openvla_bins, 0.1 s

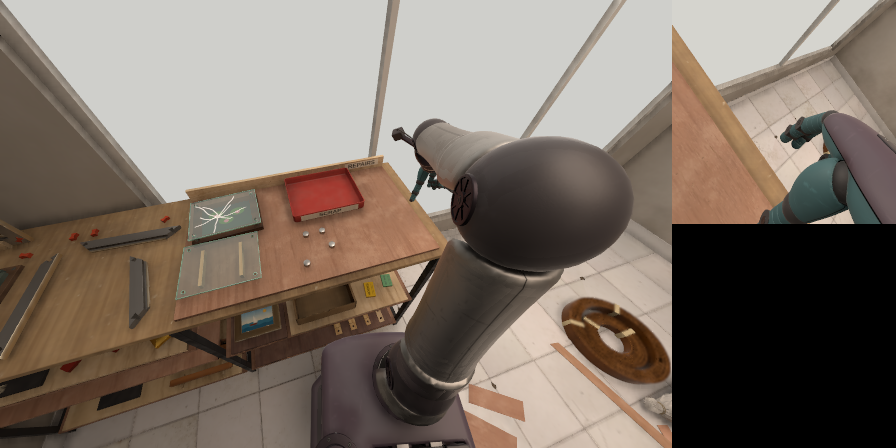R 267 -101 687, -6 68 73, 76 -45 47, 89, tips 15 -5 125, 23 98 126, 6 100 125, -10 40 66, -21 39 59. Base. Camera 609, 0 -64 -77

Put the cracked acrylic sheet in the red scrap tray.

108 127 130 123 125 134 198 128 128 128 128 127 128 128 126 128 128 128 128 128 129 127 128 128 128
